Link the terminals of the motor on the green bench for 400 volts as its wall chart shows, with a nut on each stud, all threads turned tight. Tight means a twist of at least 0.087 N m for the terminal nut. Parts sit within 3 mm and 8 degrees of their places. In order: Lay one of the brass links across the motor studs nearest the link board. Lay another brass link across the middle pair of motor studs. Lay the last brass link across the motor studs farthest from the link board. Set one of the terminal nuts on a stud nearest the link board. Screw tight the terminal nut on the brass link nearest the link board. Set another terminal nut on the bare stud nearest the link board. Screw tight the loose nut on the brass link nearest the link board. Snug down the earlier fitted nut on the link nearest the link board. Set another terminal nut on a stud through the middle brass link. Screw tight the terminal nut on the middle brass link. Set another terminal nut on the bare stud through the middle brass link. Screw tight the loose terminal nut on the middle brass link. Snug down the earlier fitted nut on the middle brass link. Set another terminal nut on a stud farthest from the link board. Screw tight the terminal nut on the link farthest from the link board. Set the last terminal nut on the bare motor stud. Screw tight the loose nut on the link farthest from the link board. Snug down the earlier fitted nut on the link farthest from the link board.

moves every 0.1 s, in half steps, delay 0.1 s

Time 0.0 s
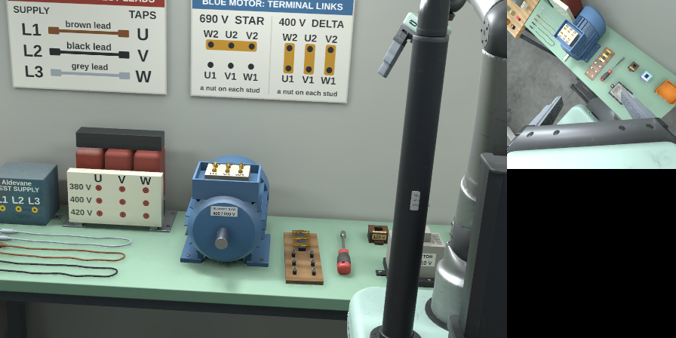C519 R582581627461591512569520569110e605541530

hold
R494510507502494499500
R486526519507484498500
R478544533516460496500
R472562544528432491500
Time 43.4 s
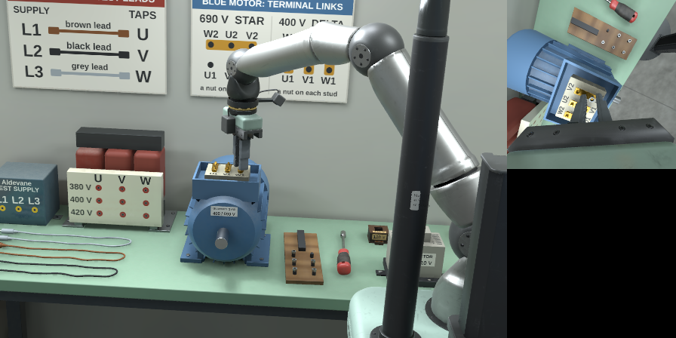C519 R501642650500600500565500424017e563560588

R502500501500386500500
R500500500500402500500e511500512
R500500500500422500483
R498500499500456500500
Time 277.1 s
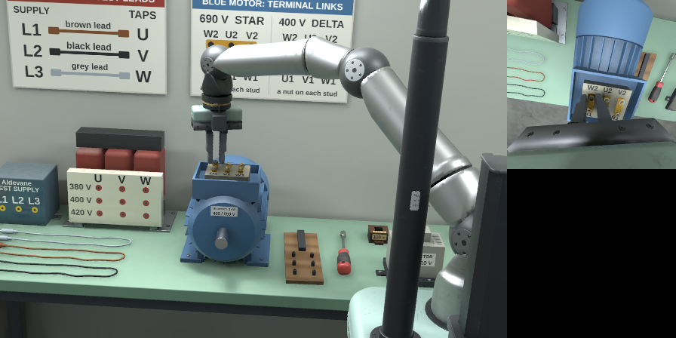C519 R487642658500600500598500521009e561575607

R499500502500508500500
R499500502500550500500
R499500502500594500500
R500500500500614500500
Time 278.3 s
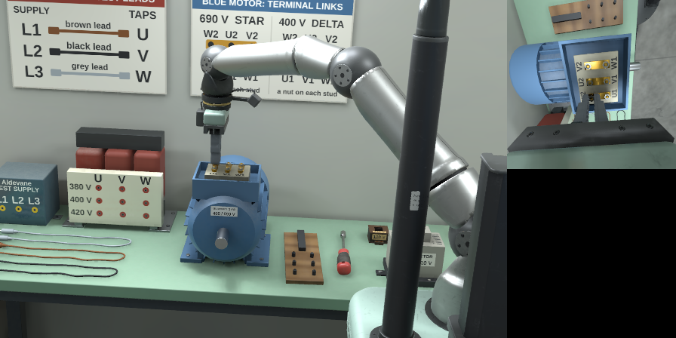C519 R487642658499600500473500404009e555573599

R502500501500618500500e481502480
R500500500500618500500
R500500500500616500500
R500500500498616499500
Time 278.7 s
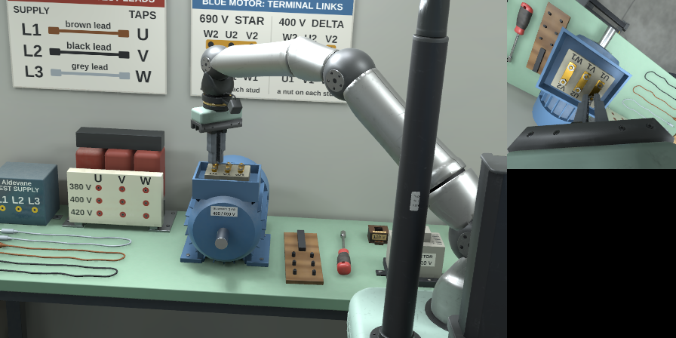C519 R487642658500600500407500462009e551574595

R500500500498616499500
R500500500500616500500
R500500500500616500500
R500500500500616500500
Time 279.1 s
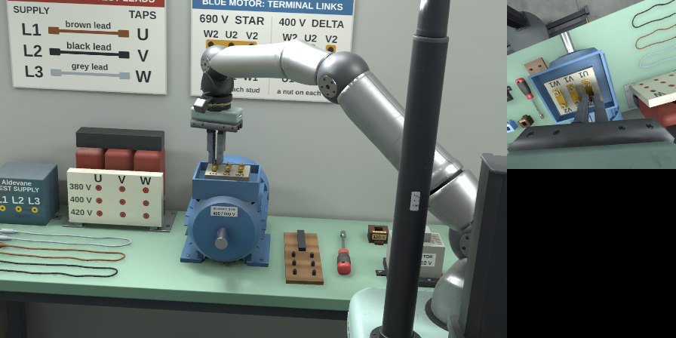C519 R487642658500600500419500558009e548575592

R500500500500616500500
R500500500501616498500
R500500500501614498500e480510482
R500500500500600500500
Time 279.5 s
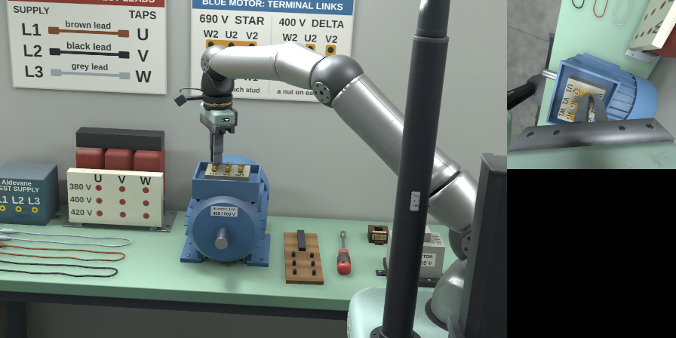C519 R487642658500600500494500600009e545577589

R500500500502578501510
R500500500502544501508
R500500500500514500500
hold
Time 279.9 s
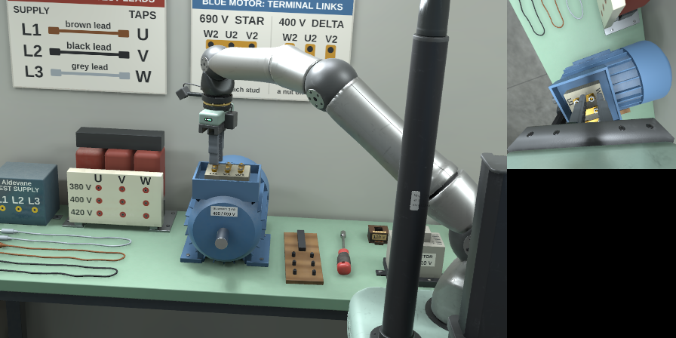C519 R487642658500600500531500595017e543577587

hold
hold
R500500500500450500500
R500500500500400500500
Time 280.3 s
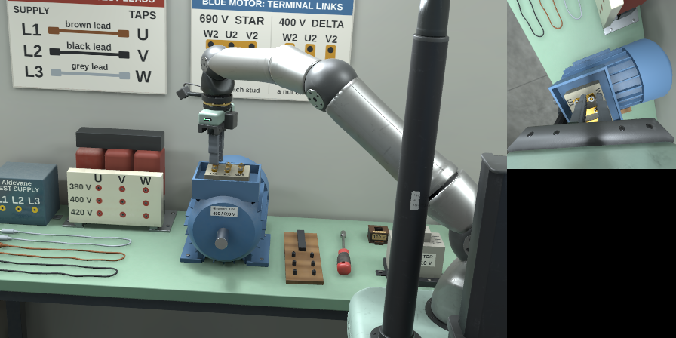C519 R487642658500600500526500597017e544577588

R500498500500384500500
R500500500500384500500
R500500500500384500500
R500500500500384500500
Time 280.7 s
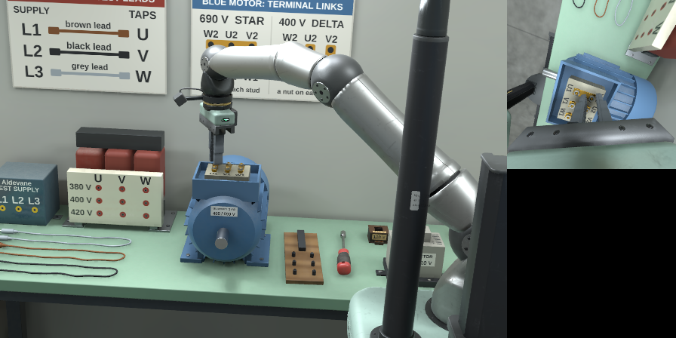C519 R487642658500600500433500574017e548575591

R500500500500384500500
R500500500500384500500e509498511
R500500500500384500500
R498500499500384500500
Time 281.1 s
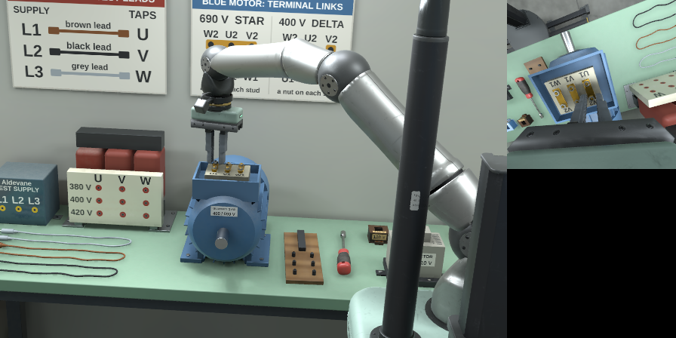C519 R487642658500600500400500505017e551574594

R501500502500384500500
R500500500500384500500
R499500498500382500500
R500500500500384500500
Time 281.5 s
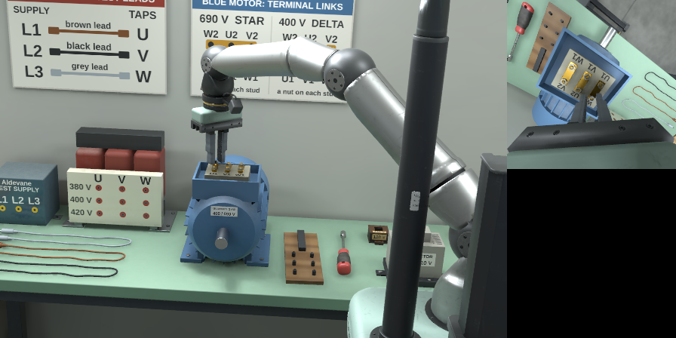C519 R487642658500600500434500425017e554574598

R500500500500384500500
R500500500500384500500
R500500500500384500500
R500500500500384500500
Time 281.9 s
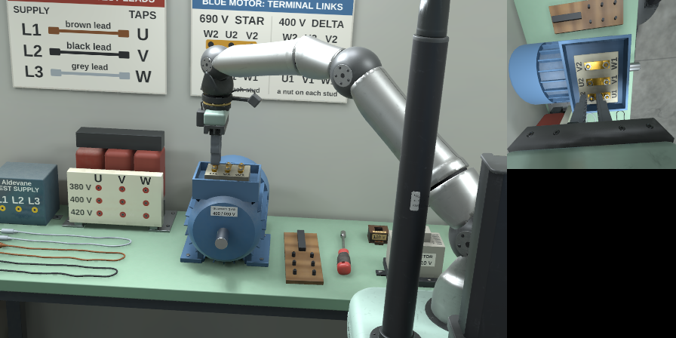C519 R487642658500600500517500402017e557574602

R500500500500384500500
R500500500500384500500e507500511
R500502500500382500500
R500502500500386500500
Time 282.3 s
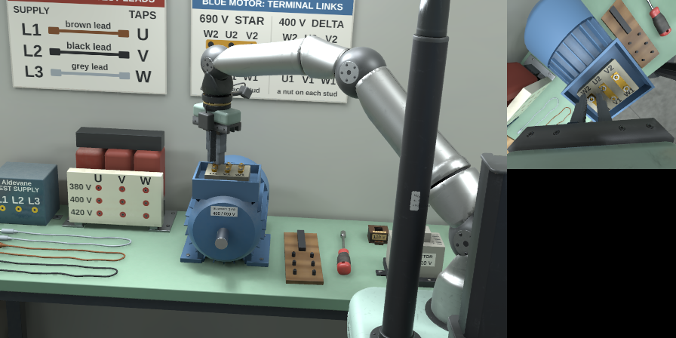C519 R487642658500600500588500453017e559574605

R501502502500402500500
R500500500500422500483
R501498498500456500500
R500500500500486500500
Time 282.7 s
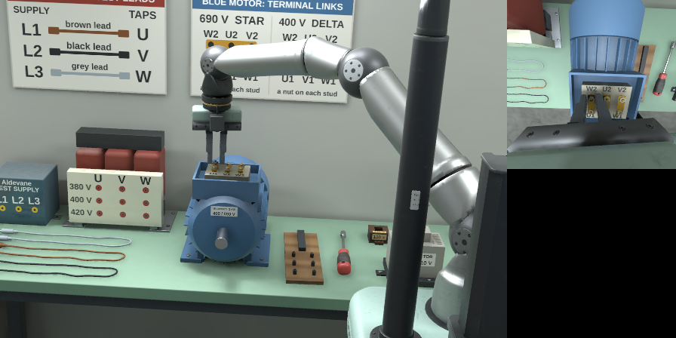C519 R487642658500600500598500518009e561575607

hold
R500500500500508500500
R500500500500550500500
R500500500500594500500
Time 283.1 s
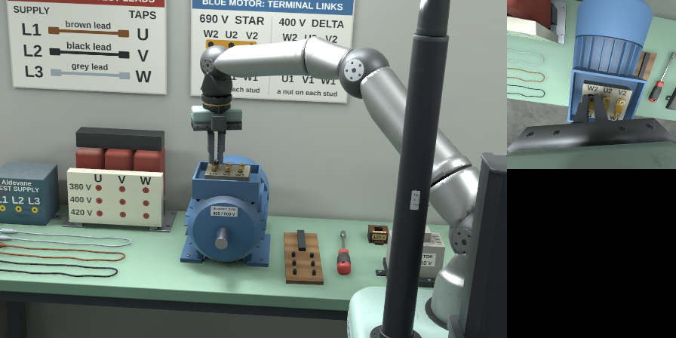C519 R487642658500600500599500513009e561575607

R500500500500612500500
R500500500500616500500
R500500500500616500500
R500500500501616498500
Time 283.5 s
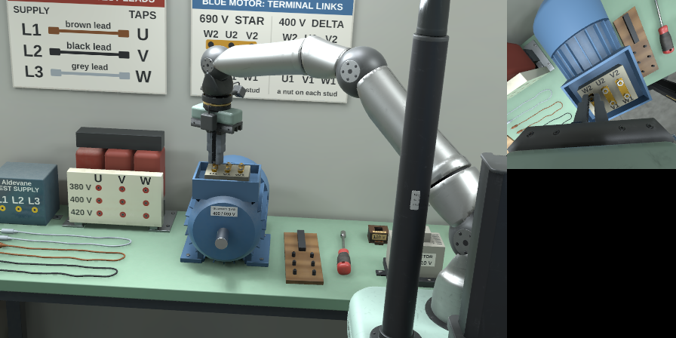C519 R487642658499600500567500426009e559574603

R500500500501618498500
R500500500500618500500
R500500500500616500500
R500500500500616500500
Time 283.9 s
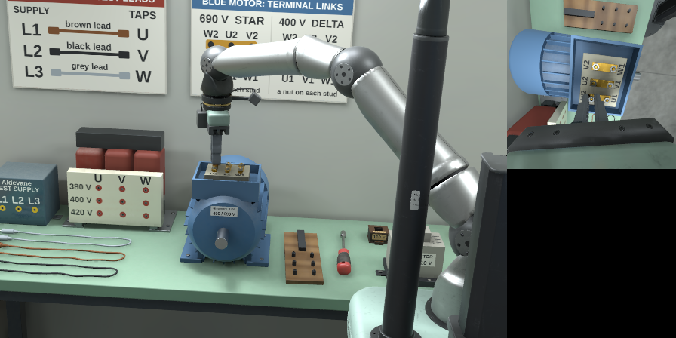C519 R487642658500600500483500401009e556573600

R500500500500616500500e483502478
R500500500500616500500
R500500500500616500500
R500500500500616500500
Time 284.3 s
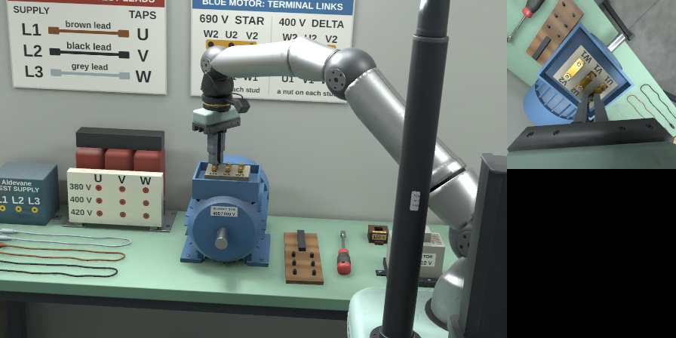C519 R487642658500600500418500442009e552574596

R500500500500616500500
R500500500500616500500
R500500500500616500500
R500500500500616500500
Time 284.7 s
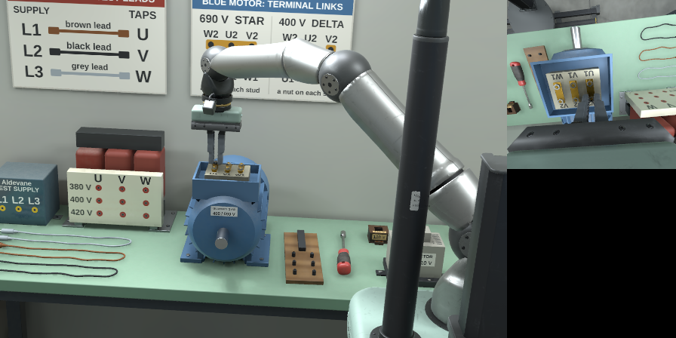C519 R487642658500600500408500539009e549575593

R500500500500616500500
R500500500500616500500
R500500500500616500500e480510484
R500500500500614500500
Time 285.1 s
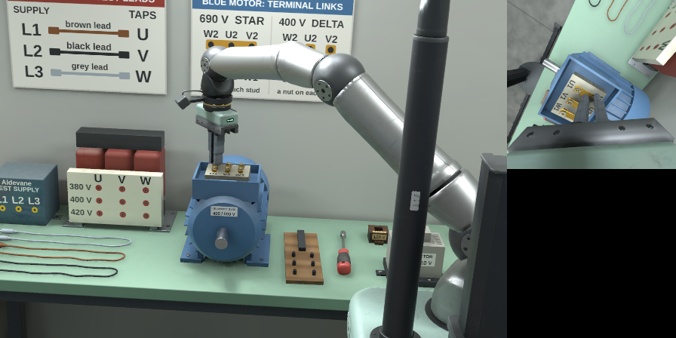C519 R487642658500600500473500596009e546576589

R500500500500598500500
R500500500500578500510
R500500500500546500508
hold
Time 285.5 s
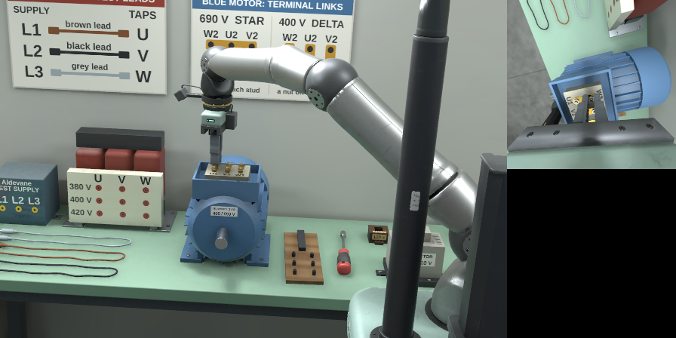C519 R487642658500600500529500596018e543577588

hold
hold
hold
R500500500500450500500
R500498500500400500500
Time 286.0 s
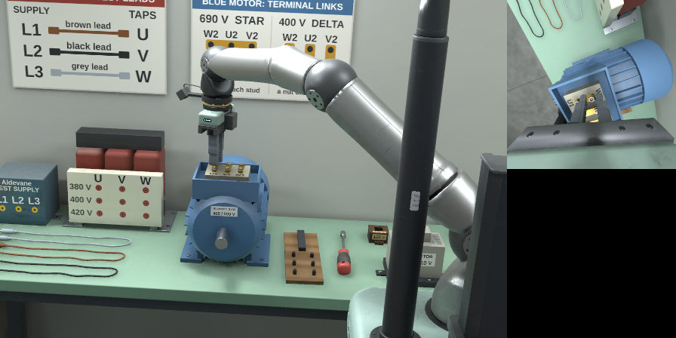C519 R487642658500600500516500599017e544577588

R502498501500384500500
R500500500500384500500
R500500500500384500500
R500500500500384500500
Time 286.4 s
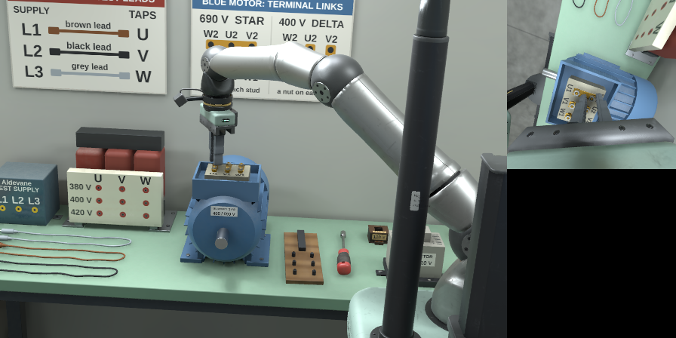C519 R487642658500600500442500581017e548575591

R500500500500384500500
R500500500500384500500e509496511
R500500500500384500500
R500500500500384500500
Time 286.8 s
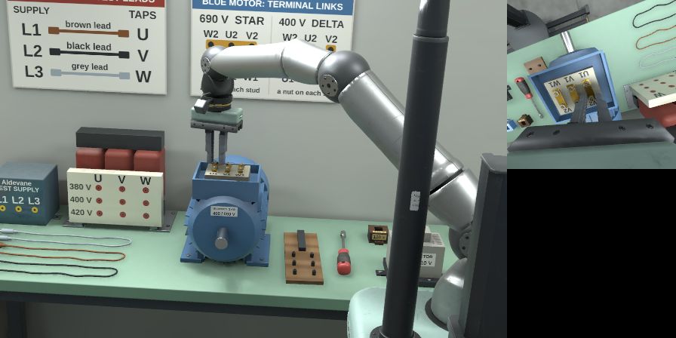C519 R487642658500600500400500494017e551574594

R501500502500384500500
R500500500500384500500
R498500499500384500500
R500500500500382500500
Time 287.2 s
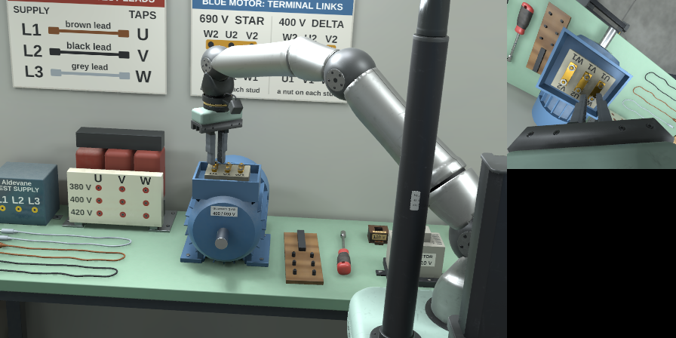C519 R487642658500600500434500425017e554574598

R500500500500382500500
R500500500500384500500
R500500500500384500500
R500500500500384500500
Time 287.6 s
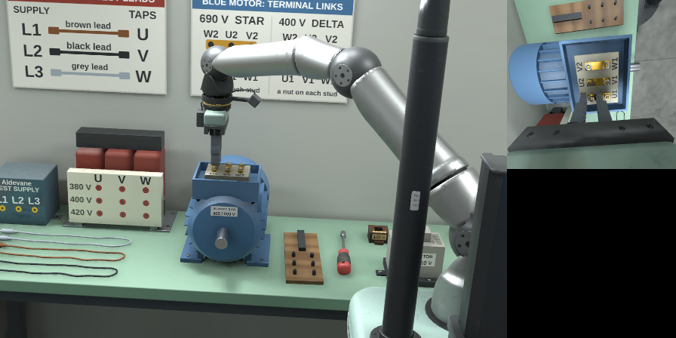C519 R487642658500600500518500402017e557574602

R500500500500384500500e507502511
R500500500500384500500
R500500500500384500500
R500502500500386500500
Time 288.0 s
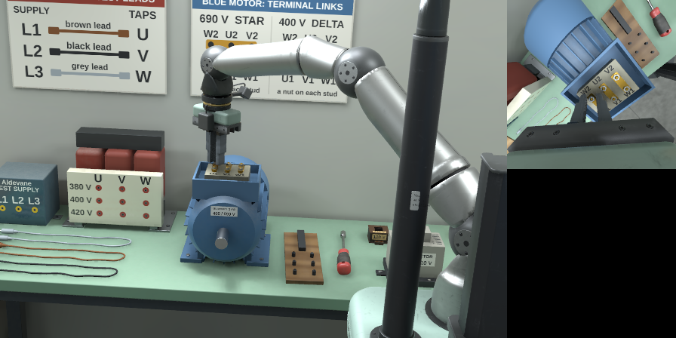C519 R487642658500600500588500453017e559574605

R500502500500400500500
R501500498500422500483
R500500500500456500500
hold
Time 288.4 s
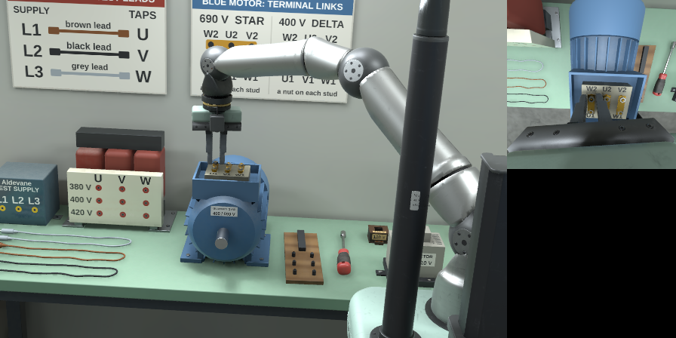C519 R487642658500600500598500519009e561575607

hold
R500500500500508500500
R500500500500550500500
R500500500500594500500
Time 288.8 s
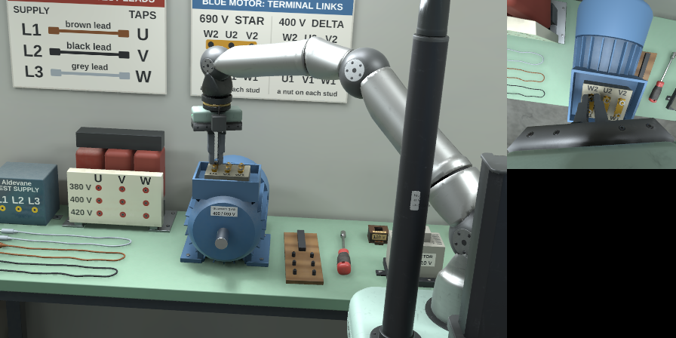C519 R487642658500600500600500504009e561575607

R500500500500612500500
R500500500500616500500
R500500500500618500500
R500500500500616500500
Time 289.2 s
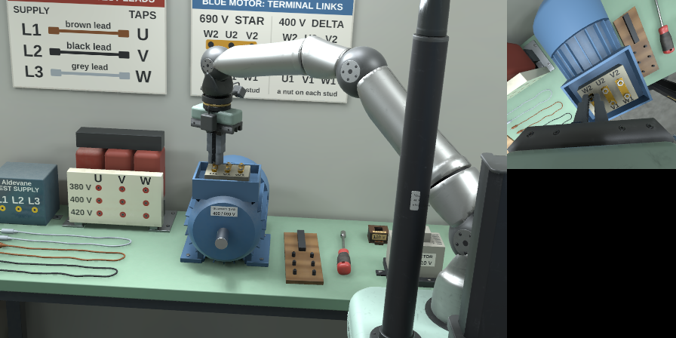C519 R487642658499600500566500425009e559574603

R500500500501616498500
R502500501501616498500
R502500501500616500500
R502500501500616500500e483500480
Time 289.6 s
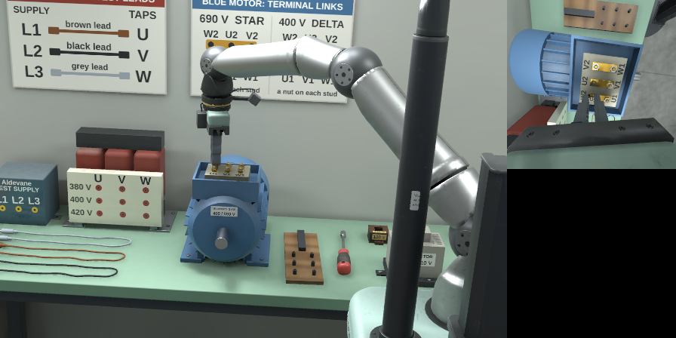C519 R487642658500600500494500400009e556573600

R500500500500616500500
R500500500500618500500
R500500500500616500500
R500500500500616500500
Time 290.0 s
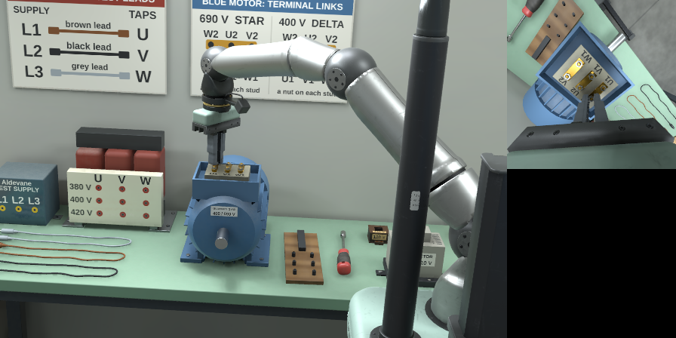C519 R487642658500600500418500442009e552574596

R500500500500616500500
R500500500500616500500
R500500500500616500500
R500500500500616500500
